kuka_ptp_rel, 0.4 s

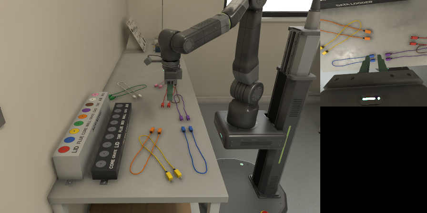R joints -34 18 87 0 75 34, 446 185 160, 0 0 -100, 0 -100 0, 22. Torso joints 322. Base. Camera 494 1053 567, -1 -89 -46, -100 1 0

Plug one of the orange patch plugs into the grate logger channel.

PTP_REL {A1 0.01, A2 0.05, A3 -0.08, A4 0.00, A5 0.03, A6 -0.01}
SET_torso({t1 -34.8})
